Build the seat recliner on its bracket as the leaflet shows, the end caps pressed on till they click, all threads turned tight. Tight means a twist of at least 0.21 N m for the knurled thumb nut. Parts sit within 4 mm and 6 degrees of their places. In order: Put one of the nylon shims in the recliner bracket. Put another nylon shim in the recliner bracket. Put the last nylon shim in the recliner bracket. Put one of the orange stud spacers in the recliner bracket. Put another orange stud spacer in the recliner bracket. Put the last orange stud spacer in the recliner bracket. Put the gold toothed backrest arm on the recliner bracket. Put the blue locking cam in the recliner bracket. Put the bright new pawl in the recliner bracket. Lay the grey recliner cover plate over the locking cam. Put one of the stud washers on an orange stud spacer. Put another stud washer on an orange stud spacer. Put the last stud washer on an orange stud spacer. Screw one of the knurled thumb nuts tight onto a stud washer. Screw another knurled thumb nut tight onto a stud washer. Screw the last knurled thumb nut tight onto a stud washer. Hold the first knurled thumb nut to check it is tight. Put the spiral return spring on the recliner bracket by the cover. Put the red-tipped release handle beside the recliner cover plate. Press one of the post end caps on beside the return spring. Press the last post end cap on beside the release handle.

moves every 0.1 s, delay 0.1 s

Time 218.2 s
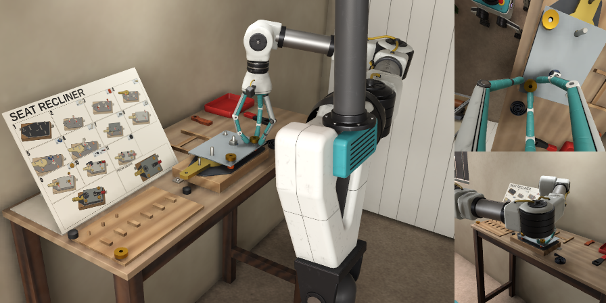C526 R521659598499600499417500556028t500480699i518510700m482510699e610598594

R500498499500475500500t500501500i496498499m503498499
R500499498500512500500t500508497i487493495m513493495
R500499498500543500500t500515495i479487491m521489492
R501499498500563500500t500516495i479487491m522488492
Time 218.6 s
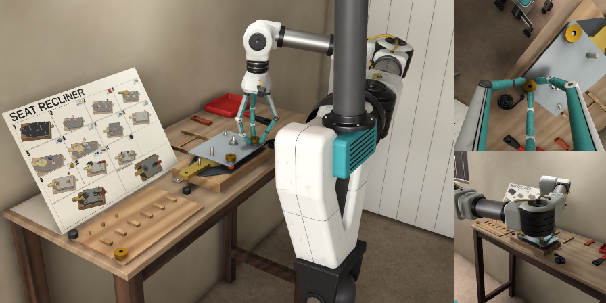C526 R521660598500600499415500552024t500482698i515509699m484510698e609598594

R501498498500572500500t500515495m520487492
R501498498500574500500i479488491m519486492
R500498498500575500500m519485492
R500498498500576500500t500515495i478487491
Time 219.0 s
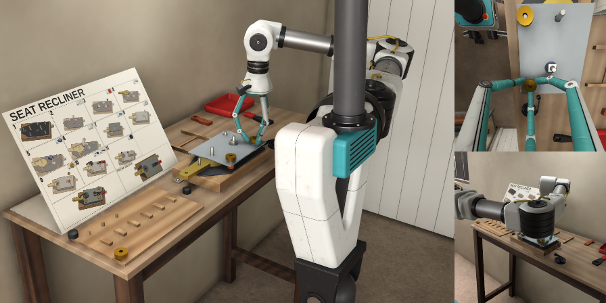C526 R521660598499600499477500597023t500482698i515509699m485510698e610598594

R500498498500576500500
R500498498500576500500t500516494i477486490m521484490e502497500
R500498498500576500500
R500498498501576500500t500517494i476486490
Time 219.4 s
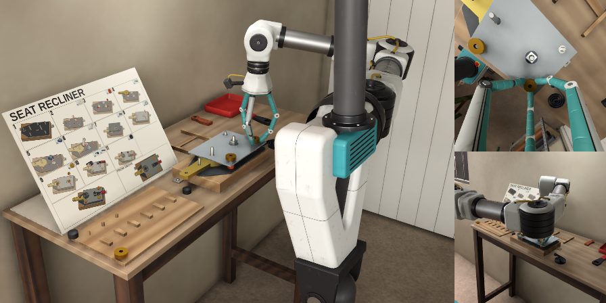C526 R521660598499600500557500582023t500482698i515509699m485509698e610598594

R500498498501576500500i477486490
R500498498500576500500
R500498498500576500500
R500498498500576500500
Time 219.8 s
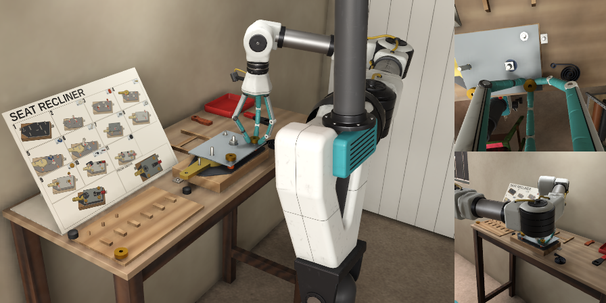C526 R521660598500600501599500513023t500482698i515509699m485509698e609598594

R500498498500577500500
R500498498501577500500
R500498498501576500500e502499500
R500498498500576500500m521483490
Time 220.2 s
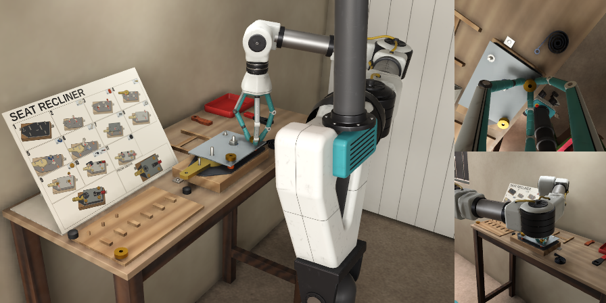C526 R521660598501600501576500435023t500482698i515509699m485509698e609598594

R500498499500576500500
R500498499500576500500
R500498499500576500500
R500498499501576500500t500514495i482487492m517486492
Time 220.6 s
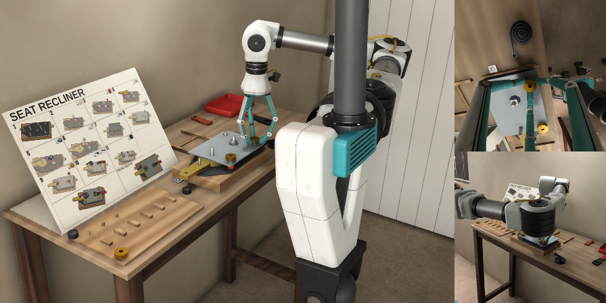C526 R521660598501600500503500400023t500482698i515509699m485509698e608598594

R500498499501576500500t500512497i484489494m515487494e502498500
R500498499500576500500t500511497i486490494m513488494
R500498499500576500500t500513496i483488493m516486493
R501499499500576500500t500516495i480487492m519485492
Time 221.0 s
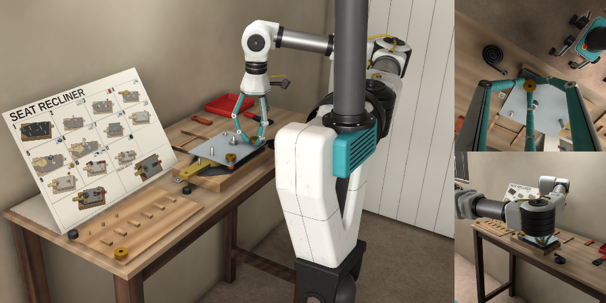C526 R521660598501600499428500431023t500481698i515508699m484509698e609598594

R501499499500573500500t500518494i478486490m521484490
R501498499500553500500
R501498499500531500500
Ri478485490
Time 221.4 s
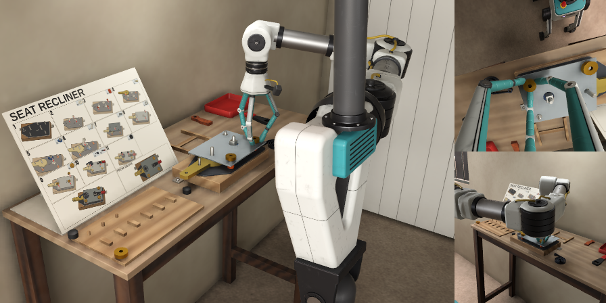C526 R521660598500600499401500488023t500482698i515509699m484509698e609598594

hold
hold
hold
R501498498500499500500t500513496i484488493m516487493
R501498498500494500500t500505499i494496498m505496498
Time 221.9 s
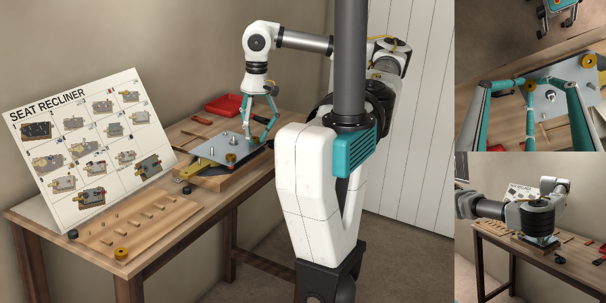C526 R521660598500600499400500492023t500481698i515509699m484509698e609598594

R501498498500476500500t500499500i501500500m499500500
R501498499500455500500t500499500i501501500m499501500
R501498499500440500500t500498500i502500500m499501500
R500499499500433500500t500498500i502499500m499501500e502499500
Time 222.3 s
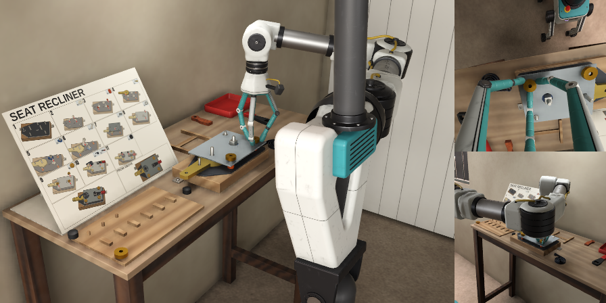C526 R521660598501600499410500455028t500480698i517511699m482509699e609598594

R500499498500430500500
R500499498501429500500
R500498498501428500500t500501500
R500498498500428500500
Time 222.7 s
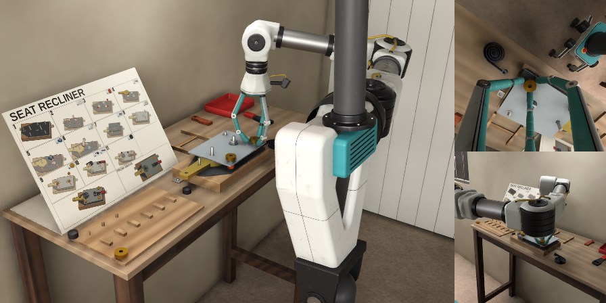C526 R521660598501600500467500406030t500478698i518510699m481510699e609598594

R500498498500429500500t500500501i502502500m499501500
R500499498500429500500t500499500
R500499498500429500500t500498500i502502500m499501500e503497500
R500498499500428500500t500498500m499501500
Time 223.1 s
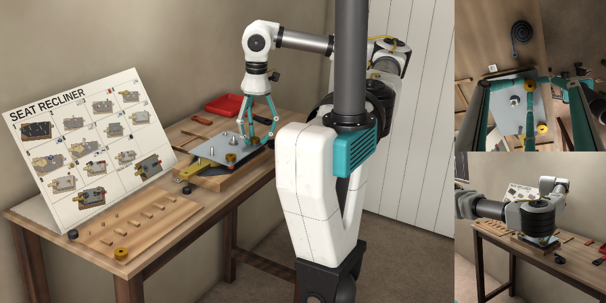C526 R521660598501600500543500410033t500478699i520512699m480511699e608598594

R500498499500428500500t500498501
R501498499500428500500i501500501
R501499498500429500500i501500500
R501499498500429500500t500502500i498499500m501499500
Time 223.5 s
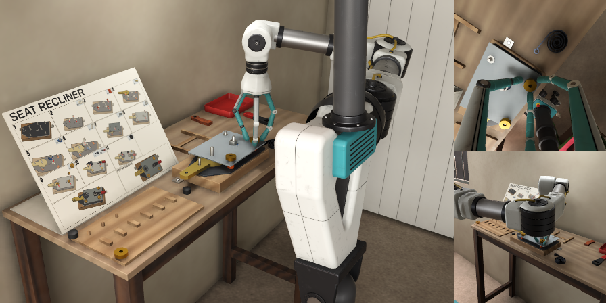C526 R521660598501600501595500467035t500476700i521512700m479512699e609598594

R500499498500429501500t500505500i495497500m503498501
R500498499500432501500t500505500
R500498499500451500500t500505500i496498500m504498500
R500498499500476500500t500502499i496497498m503499498
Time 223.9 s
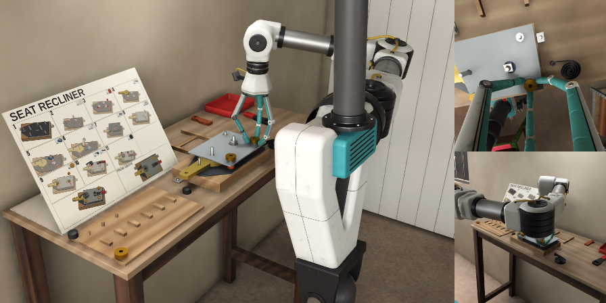C526 R521660598499600501592500538027t500480700i517511700m482510700e609598594

R500498498500509500500t500509497i488492495m511494496
R501499498500535500500t500514495i483489493m517491493
R501498498501552500500m517490494
R500498498501559500500i482493494m515490494e501498500
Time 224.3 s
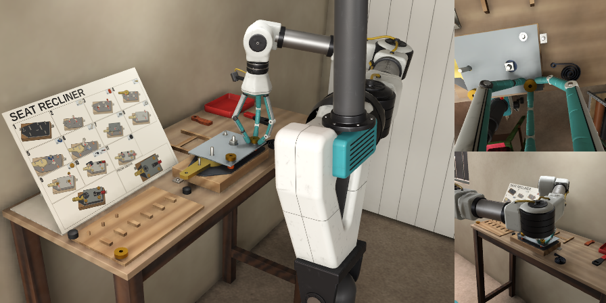C526 R521660598500600501599500517023t500482699i517507699m485510698e609599594

R500498498500561500500
R500498498500562500500i481494494m514489495
R500498498500562500500
R500498498500563500500
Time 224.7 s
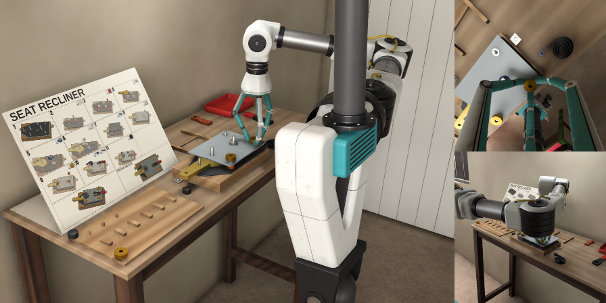C526 R521660598500600501587500451023t500482699i516508699m484509699e609598594

R500498498500563500500t500514495i479492493m517488493
R500498498500561500500t500516494i477491491m520486491
R500498498500555500500t500518494i475489490m523485490
R500498498501548500500t500518494e502497500
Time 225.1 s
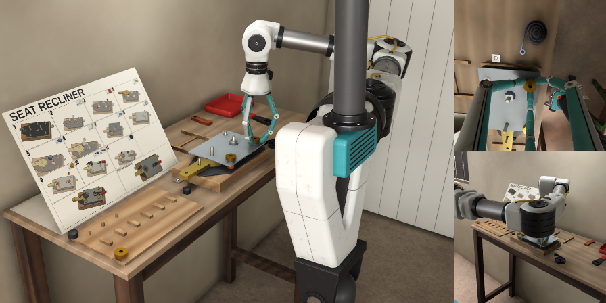C526 R521660598501600500538500408023t500483698i515509699m484509699e609599594

R500498498501542500500i475490490
R500498498500537500500m523484490
R500498498500527500500t500511497i482495494m515489494
Rt500512496i481494493m516488493
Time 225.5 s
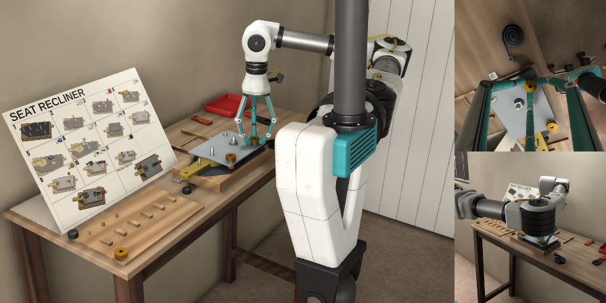C526 R521660598501600500497500400023t500483698i515509699m484509699e609598594

Rt500515495i478492492m519486492
Rt500512496i482494494m515489494
Rt500514496i480493493m518488493
Rt500516494i477492491m521486491
R499498498500504500500t500518494i475490490m523485490
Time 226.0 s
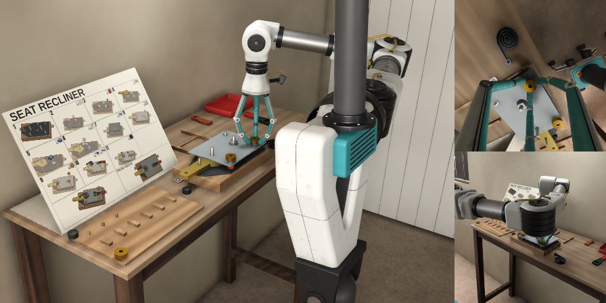C526 R521660598501600500491500400023t500483698i515509699m484509699e609598594

R499498498500523500500
R500498498500542500500
R500498498500540500500m523484490
R500498498500526500500
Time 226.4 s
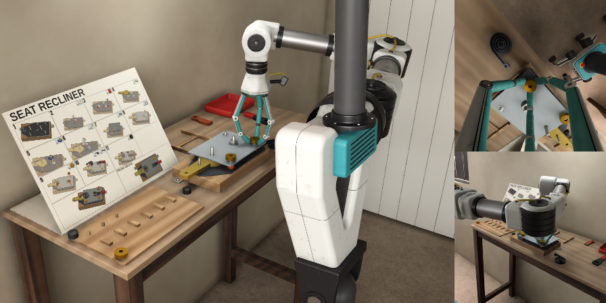C526 R521660598501600499461500408023t500483698i515509699m484509699e608598594

hold
hold
Ri474491490
R499498498501501500500
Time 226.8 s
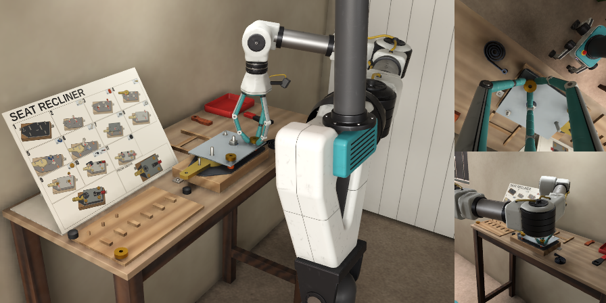C526 R521660598501600499452500412023t500483698i515509699m484509699e609598594

hold
hold
hold
R500498498500523500500
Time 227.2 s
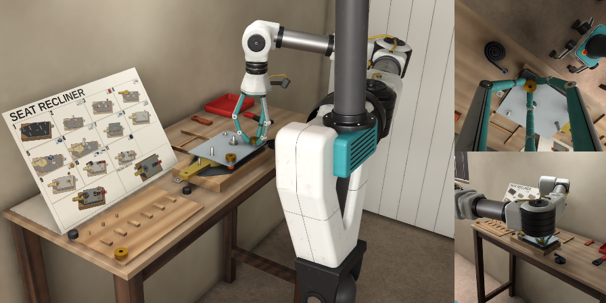C526 R521660598501600500452500412023t500483698i515509699m484509699e608598594

R500498498500543500500
R500498499500542500500
R500498499500527500500i474492490
hold
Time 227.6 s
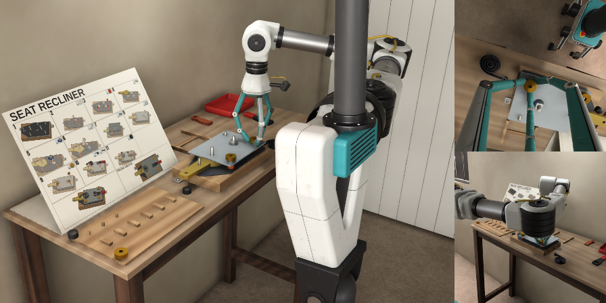C526 R521660598501600499423500437023t500483698i515508699m484509699e609598594

hold
Ri473493490m522482490
hold
R499498498500504500500
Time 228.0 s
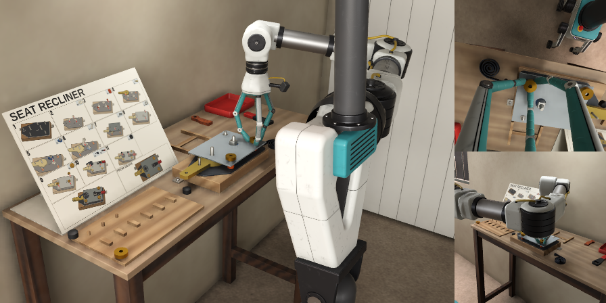C526 R521660598501600499421500439023t500483698i515509699m484509699e609598594

R499498498500524500500
R500498498500542500500i472494489
R500498499500541500500
Rm521481489
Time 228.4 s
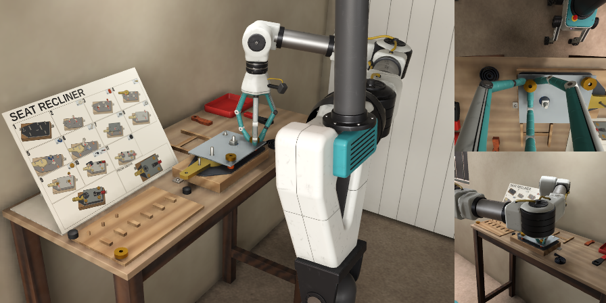C526 R521660598501600499406500467023t500483698i516508699m485510699e609598594

hold
hold
Ri477488491m518479490
hold
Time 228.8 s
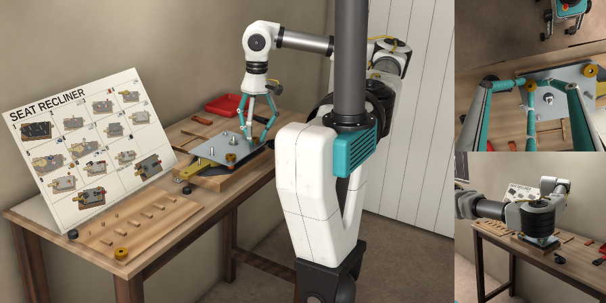C526 R521660598500600499403500476022t500483698i512512698m486510698e609599594

hold
R500498498501501500500i478487491m518478490
Rt500509497i489494496m509489496
R501498498501500500500t500501500i499500500m500500501
R501498498500487500500t500499500i500501500m499501500
R501498498500465500500t500499500i501501500m498500500e502496500
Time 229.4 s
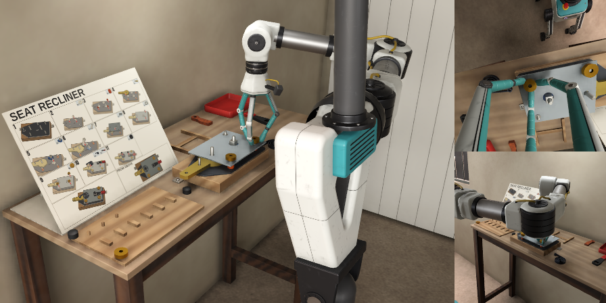C526 R521660598500600499404500474026t500481699i514513699m485512699e609599594

R500499498500445500500t500498500i501501500m498500499
R500499499500433500500t500498500i502501500
R500499498500429500500t500498500i502500500m499501500
R500499499500427500500
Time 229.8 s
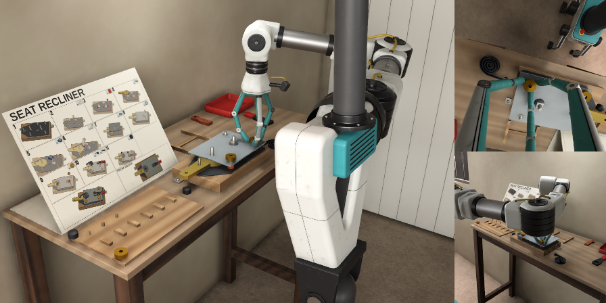C526 R521660598501600499439500421030t500479699i515515699m482512698e609598594

R500498498500426500500
R500498498500426500500t500499500i503499500m499500500
R500498498500426500500i504499500m498500500
R500499498501426500500t500498501m497500501
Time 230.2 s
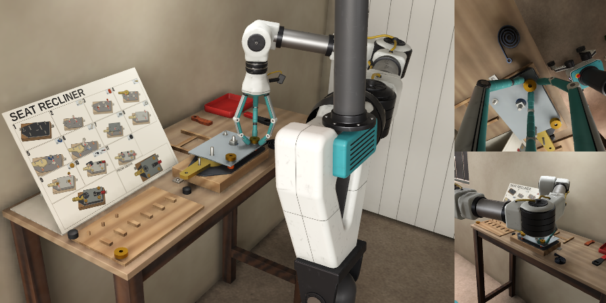C526 R521660598501600500516500401033t500477699i518513699m481512699e608598594

R500499499501426500500t500503501i498496501m502497501
R501499499500426500500i498497501
R501499499500439500500t500505500i497497500m504497500e504498499
R501499498500461500500t500503499i497498499m503498499
